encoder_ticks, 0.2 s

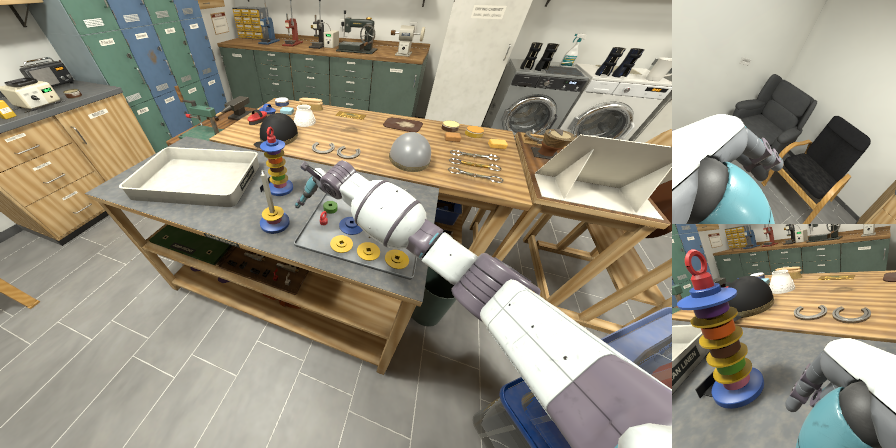R joints 66 17 -55 76 30 -50 77, 891 87 120, 14 61 -78, 97 -24 -1, 55, tips 22 6 154, 22 109 155, 9 54 92. L joints 15 136 13 135 -103 103 14, 498 492 619, 70 49 -52, 57 -82 0, 119, tips 21 13 152, 30 -130 154, 6 -130 154. Torso joints 529. Base. Head -2 45. Camera 159 -3 687, 71 -3 -70, -4 -100 0
2804,2243,1422,2918,2394,1474,2924,55,22,6,154,22,109,155,9,54,92,2221,3600,2198,3584,876,3218,2205,119,21,13,152,30,-130,154,6,-130,154,529,0,0,2048,2023,2556

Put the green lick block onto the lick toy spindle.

2814,2285,1417,2879,2504,1549,2825,58,22,5,153,22,111,155,9,54,93,2222,3601,2198,3584,877,3218,2205,119,21,13,152,30,-130,154,6,-130,154,529,0,0,2048,2023,2556
